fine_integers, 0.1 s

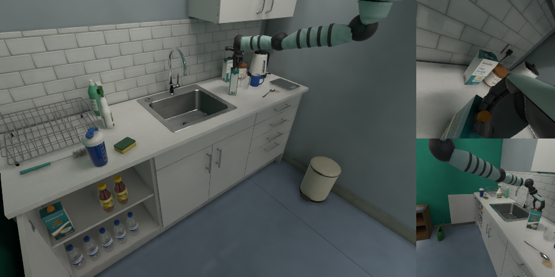R 724 32 1119, 0 0 -100, 67 -74 0, 19, tips 15 29 124, 22 61 125, 5 65 125, -12 59 122, -31 60 109. Base. Camera -411 1238 1654, 61 -53 -59, -63 -78 5
72386,3241,111946,-29296,-11281,-13,1876,1454,2935,12418,2174,6127,12457,500,6496,12464,-1179,5857,12187,-3071,5969,10949,0,0,0

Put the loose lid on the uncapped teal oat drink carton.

72453,3249,112857,-29273,-11273,190,1969,1465,2894,12411,2170,6135,12485,500,6576,12461,-1230,5924,12190,-3071,6069,10949,1,-1,0
